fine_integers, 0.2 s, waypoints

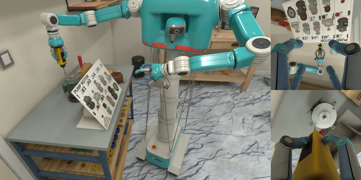R 461 -587 1162, 1 -1 -100, -16 99 -1, 35, tips 0 -24 121, 23 0 121, 0 25 122, -26 0 122. L 416 -54 1131, 1 -91 -42, 71 30 -63, 70, tips 0 42 123, 42 0 123, 0 -42 123, -42 0 123. Base. Camera 1059 257 1528, -73 -40 -56, -46 89 -3
46117,-58694,116220,-2516,31266,-161,3535,0,-2389,12133,2319,0,12145,0,2487,12210,-2558,0,12228,41557,-5447,113130,9043,21655,-13736,6995,0,4185,12342,4189,0,12336,0,-4150,12319,-4195,0,12342,0,0,0

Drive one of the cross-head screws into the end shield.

45762,-58879,116220,-2358,31324,-100,2081,0,-68,10795,-1081,100,9942,0,-1072,9843,1142,200,9928,41538,-5352,113213,9096,21668,-13778,7048,0,4247,12301,4223,0,12339,0,-4215,12364,-4212,0,12337,-1,-19,2
